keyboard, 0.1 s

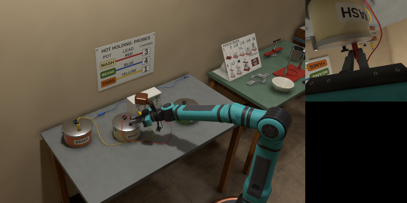R -69 1103 1304, -91 40 12, -13 0 -99, 14. Base. Camera 1234, 2 59 80, 100 -4 0

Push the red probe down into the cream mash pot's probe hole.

> r4 x14
